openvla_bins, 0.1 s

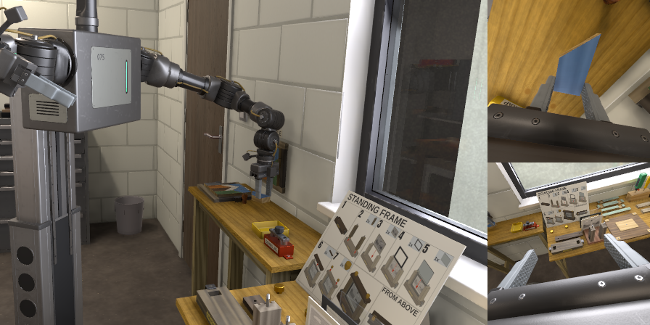R -315 -114 819, 81 48 34, 30 15 -94, 110. L 75 120 1736, -5 98 21, 73 -11 68, 44. Base. Camera 558, 5 -98 -21

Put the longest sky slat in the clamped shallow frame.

128 128 128 128 128 128 255 122 123 144 129 113 125 80 128 128 128
